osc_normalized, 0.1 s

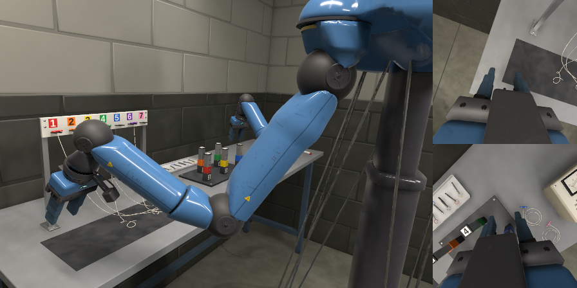R 515 -624 162, 29 -27 -92, -68 -73 0, 43. L 611 403 147, 50 -4 -86, -9 -100 0, 43. Base. Camera 71 854 469, 34 -91 -22, -93 -36 5

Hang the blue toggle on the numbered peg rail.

[-0.050, -0.112, -0.091, 0.027, 0.019, -0.030, 0.09, 0.000, 0.000, 0.000, 0.000, 0.000, 0.000, 0.09, 0.000, 0.000, 0.000]
